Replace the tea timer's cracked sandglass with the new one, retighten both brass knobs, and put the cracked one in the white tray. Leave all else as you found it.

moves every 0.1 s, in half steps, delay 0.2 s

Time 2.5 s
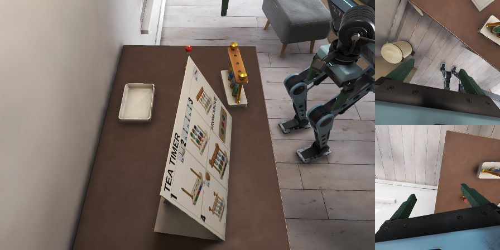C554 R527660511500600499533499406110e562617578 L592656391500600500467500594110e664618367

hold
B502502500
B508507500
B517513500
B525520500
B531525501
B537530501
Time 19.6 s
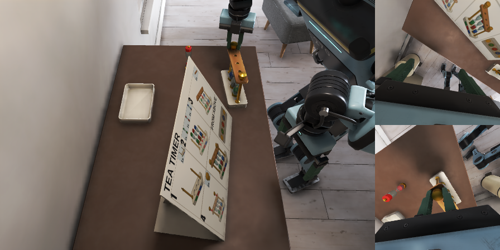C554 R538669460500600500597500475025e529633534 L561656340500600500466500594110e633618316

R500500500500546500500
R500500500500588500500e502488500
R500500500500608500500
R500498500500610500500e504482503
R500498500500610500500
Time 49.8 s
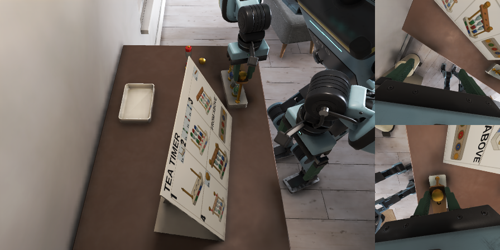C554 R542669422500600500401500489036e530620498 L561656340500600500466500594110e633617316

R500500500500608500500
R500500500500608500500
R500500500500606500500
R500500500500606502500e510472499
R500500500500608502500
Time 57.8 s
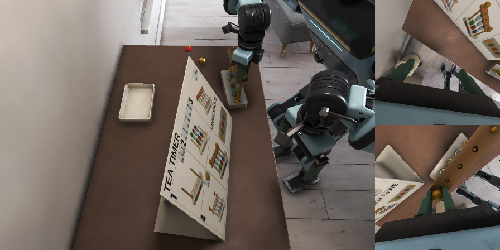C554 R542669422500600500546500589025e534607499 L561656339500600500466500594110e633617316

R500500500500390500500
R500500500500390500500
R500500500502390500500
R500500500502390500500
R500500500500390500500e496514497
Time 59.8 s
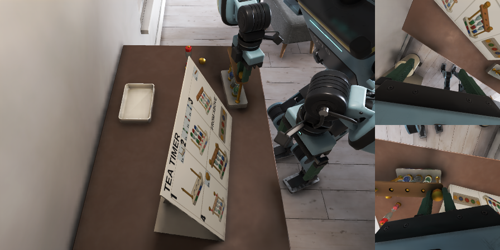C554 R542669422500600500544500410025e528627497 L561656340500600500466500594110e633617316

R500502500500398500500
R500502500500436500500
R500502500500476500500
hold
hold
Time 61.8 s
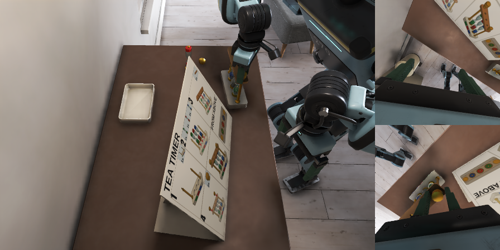C554 R542669422500600500444500417036e529623498 L561656339500600500466500594110e633617316

R500500500500610500500e505476505
R500500500500610502500
R500498500500610502500
R502500500500608500500
R500500500500608500500
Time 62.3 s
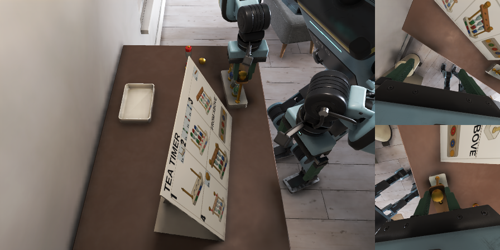C554 R542669422500600500400500505036e530619498 L561656340500600500466500594110e633617316

R500500500500610500500
R500500500500610500500
R500500500500610502500e508474501
R500500500500610502500
R500498500500610500500
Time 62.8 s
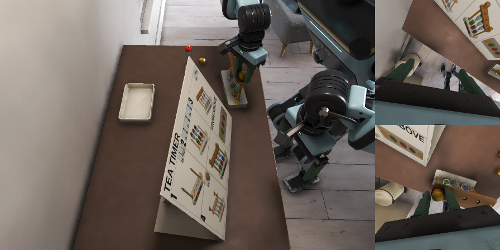C554 R542669422500600500451500587036e531614499 L561656340500600500466500594110e633617316

R500500500500610500500e510476499
R498500500500610500500
R500500500500602500500
R500500500500564500500
R500500500500524500480
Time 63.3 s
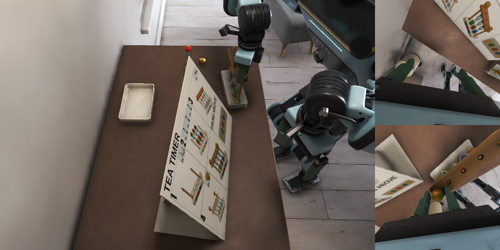C554 R542669422500600500549500587036e534608499 L561656339500600500466500594110e633617316

hold
R500498500500492500500
R500498500500454500500e498504500
R500498500500414500500
R500498500500394500500
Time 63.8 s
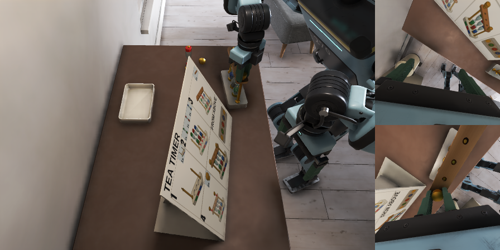C554 R542669422500600500570500571025e534606498 L561656339500600500466500594110e633617316

R500498500500390500500
R500500500500390500500
R500500500500390500500
R500500500500390500500e494518499
R500500500500390500500
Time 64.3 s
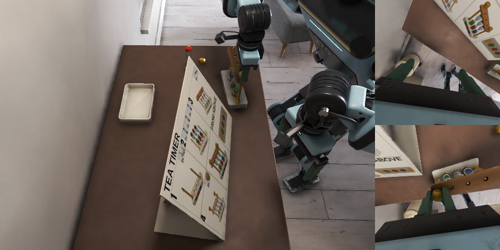C554 R542669422500600500496500600025e532612499 L561656339500600500466500594110e633617316

R502500500500390500500
R500500500500390498500
R500500500500390498500
R502500500500390500500e496514497
R500500500500390500500
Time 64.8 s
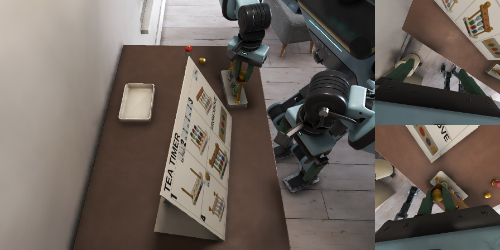C554 R542669422500600500408500540025e530618498 L561656339500600500466500594110e633617316

R500500500500390498500
R500500500500390500500
R500500500500390500500
R500500500500390498500
R500500500500390500500e499510496
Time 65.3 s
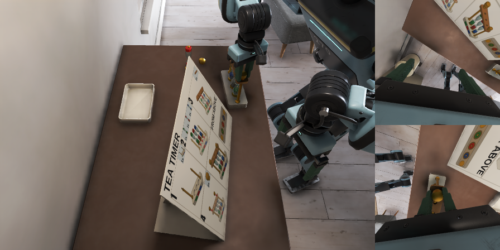C554 R542669422500600499418499443025e529623498 L561656340500600500466500594110e633617316

R500500500500390500500
R500500500502390500500
R500500500502390500500
R500500500500390498500
R500500500500390498500
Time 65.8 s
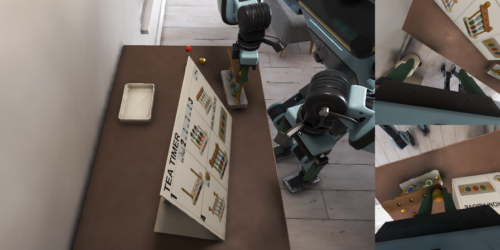C554 R542669422500600500505500400025e528626497 L561656340500600500466500594110e633617316

R500500500500390500500e501504494
R500500500500390500500
R500500500500396500500
R500500500500434500500
hold
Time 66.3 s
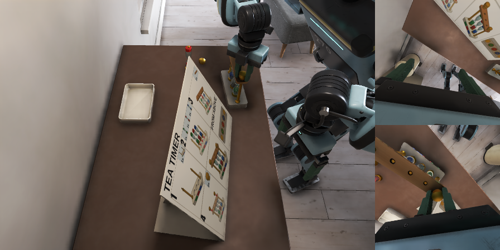C554 R542669422500600500582500443025e528629497 L561656340500600500466500594110e633616316

hold
R500500500500500500500
R500500500500500500511
hold
R500500500500508500500
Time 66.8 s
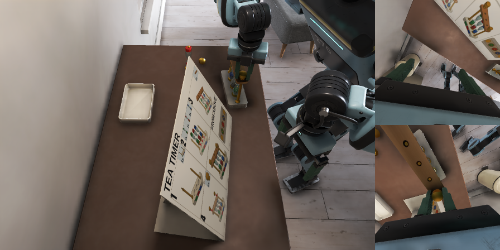C554 R542669422500600500598500479025e528630497 L561656340500600500466500594110e633616316

R500500500500546500500
R500500500500586500500
R500500500500606500500
R500500500500608500500
R500500500500610500500e502484500
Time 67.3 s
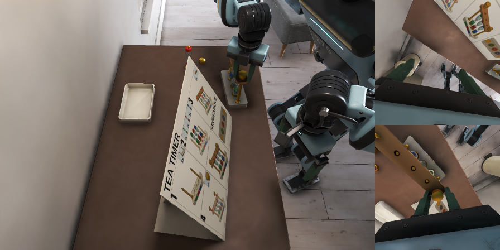C554 R542669422500600500586500449036e528630497 L561656339500600500466500594110e633616316

R500500500500610500500
R500500500500610500500
R500502500500610500500
R500500500500610500500
R500498500500610500500e502482502
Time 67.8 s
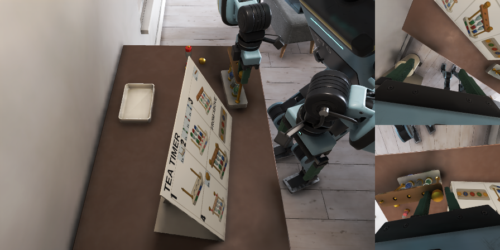C554 R542669422500600500513500401036e528627497 L561656340500600500466500594110e633616316

R500498500500610500500
R500500500500610500500
R500502500500610500500
R500500500500610502500e503480504
R500500500500610502500
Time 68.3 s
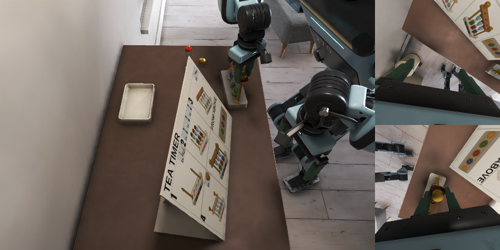C554 R542669422500600500416500446036e529624498 L561656340500600500466500594110e633616316

R500500500500610500500
R500500500500610500500
R500500500500610500500e506478501
R500498500500610500500
R500498500500610500500
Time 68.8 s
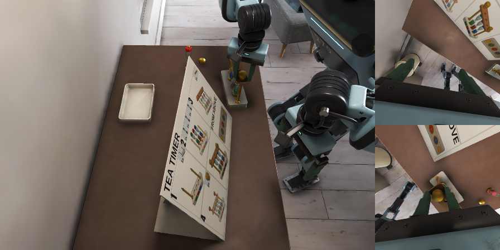C554 R542669422500600500410500543036e530619498 L561656339500600500466500594110e633616316

R500498500500610500500
R500500500500608500500
R500500500500608500500
R500502500500610500500e510470499
R500500500500610500500
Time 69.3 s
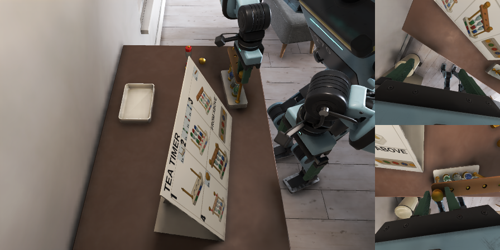C554 R542669422500600500480500598036e531614499 L561656340500600500466500594110e633616316

R500498500502602500500
R500500500502566500500
R500498500500524500480
hold
R500500500500492500500
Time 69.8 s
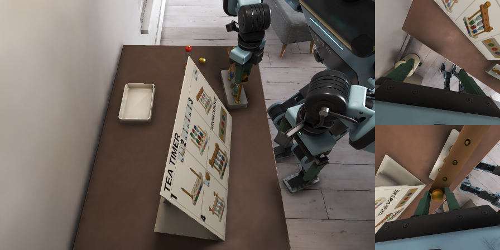C554 R542669422500600500570500571036e533608498 L561656340500600500466500594110e633616316

R500500500500454500500
R500500500500414500500
R500500500500394500500
R500500500500390500500
R500500500500390500500
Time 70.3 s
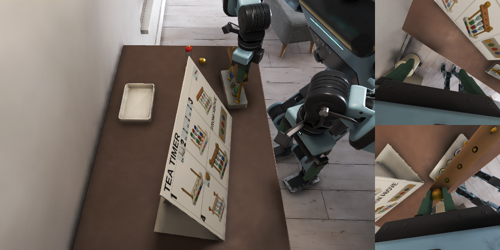C554 R542669422500600500554500584025e532610498 L561656340500600500466500594110e633616316

R500500500500390498500
R500500500500390498500e496514499
R500500500500390500500
R500500498500390500500
R500500498500390498500
